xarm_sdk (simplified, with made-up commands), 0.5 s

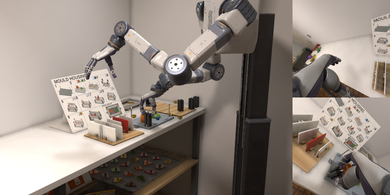R 377 -214 85, 1 -3 -100, 73 -68 2, 38, tips 15 20 125, 23 73 125, 6 73 125, -10 40 66, -22 39 59. L 623 37 341, 0 0 -100, -100 0 0, 96, tips 15 12 123, 21 -106 124, 4 -106 125, -13 -107 122, -28 -104 102. Base. Camera 662 1712 666, -14 -96 -25, -99 14 0
right.set_servo_cartesian([376.6, -213.7, 84.7, 178.6, 0.8, 47.2])
right.set_gripper_position(335)
right.move_thumb(14.5, 20.1, 124.5)
right.move_index(23.2, 72.5, 125.4)
right.move_middle(6.0, 73.2, 125.4)
right.move_ring(-9.8, 40.2, 65.9)
right.move_little(-21.5, 38.9, 59.2)
left.set_servo_cartesian([623.5, 37.3, 341.1, 179.9, 0.0, -90.0])
left.set_gripper_position(850)
left.move_thumb(15.0, 12.0, 123.1)
left.move_index(21.1, -105.6, 124.2)
left.move_middle(4.0, -106.2, 125.3)
left.move_ring(-12.6, -106.9, 121.5)
left.move_little(-28.2, -104.3, 102.2)
base.move(0.0, 0.0, 0.0)

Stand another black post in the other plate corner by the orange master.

right.set_servo_cartesian([376.7, -213.8, 117.9, 178.6, 0.8, 47.2])
right.set_gripper_position(334)
right.move_thumb(14.7, 19.6, 124.5)
right.move_index(23.2, 72.4, 125.4)
right.move_middle(5.9, 73.6, 125.5)
right.move_ring(-9.9, 40.2, 65.4)
right.move_little(-21.3, 38.9, 59.3)
left.set_servo_cartesian([623.1, 37.3, 341.4, 179.9, 0.0, -90.0])
base.move(0.1, 0.1, 0.0)
